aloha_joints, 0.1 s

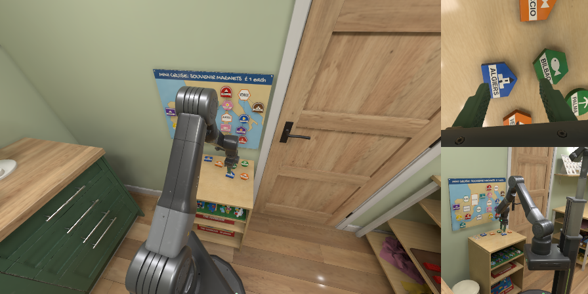R joints 55 54 81 -1 38 -82, 331 -509 54, 7 -12 -99, 46 -88 13, 58. Torso joints 451. Base. Head -40 40. Camera -104 -57 742, 59 -49 -64, -64 -77 0
[0.964, 0.944, 1.406, -0.018, 0.656, -1.433, 0.53, 0.451, 0.000, 0.000, 0.000, -0.699, 0.694]

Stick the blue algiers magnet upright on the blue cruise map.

[0.970, 0.976, 1.358, -0.002, 0.781, -1.436, 0.53, 0.451, 0.000, 0.000, 0.000, -0.698, 0.694]
